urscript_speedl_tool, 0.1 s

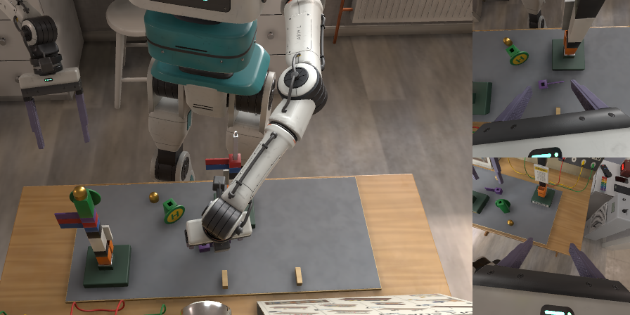R -402 983 828, 11 85 -52, -98 0 -20, 96. L -34 1080 614, -7 93 36, 98 0 20, 102. Base. Camera 1148, 1 78 62, 100 -1 0

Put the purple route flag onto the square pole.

speedl(in_tool([-0.030, 0.051, -0.006, 0.00, 0.00, 0.00]), a=5) # right
rq_move(64) # right
speedl(in_tool([-0.003, 0.002, 0.007, 0.00, 0.00, 0.00]), a=5) # left
rq_move(52) # left
set_base([0.000, 0.000, 0.00])
